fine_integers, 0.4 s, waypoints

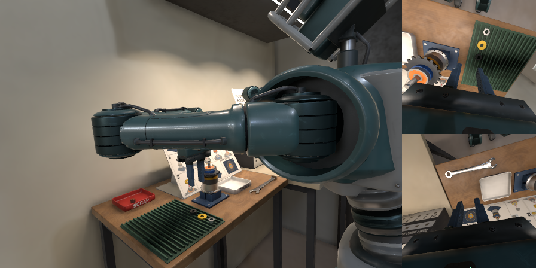R 408 -242 1070, 0 -1 -100, -1 100 -1, 26. L 414 113 992, 0 -1 -100, -2 100 -1, 35. Base. Camera -59 558 1227, 70 -71 -13, -72 -70 -6
40811,-24221,107040,229,-31370,160,2593,41404,11262,99178,-277,31393,-125,3503,0,0,0

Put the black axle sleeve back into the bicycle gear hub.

40792,-24238,107047,233,-31369,176,2593,40544,14309,91673,-276,31425,-57,3499,-14,10,0
